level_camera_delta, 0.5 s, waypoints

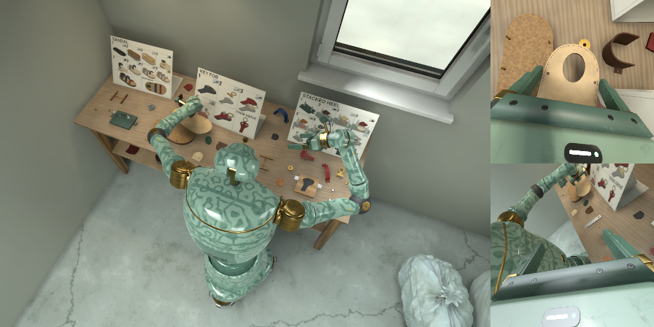R 218 1185 763, -80 52 30, 55 41 73, 110. L -384 1519 1167, -48 82 31, 57 3 82, 106. Base. Camera 1589, -1 88 48, 100 1 0

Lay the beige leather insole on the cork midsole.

R500500500 L451509522500485500490 B500500500
